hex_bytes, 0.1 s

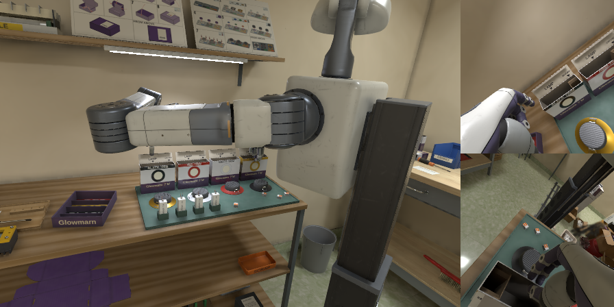R 167 432 1288, 0 99 11, 40 10 -91, 4, tips 14 37 124, 24 56 125, 6 56 125, -10 43 56, -22 42 51. L -288 313 966, 0 100 0, 42 0 -91, 72, tips 15 12 123, 15 -105 124, 6 -43 75, -10 -40 66, -21 -39 60. Camera 564, 2 31 95, 100 -7 0

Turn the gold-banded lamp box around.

7E285772F7E27FE7E2CB28008008008008008008008008008007FC8238067F881C800800800800800800407800800800800800800800800800800800800800800800
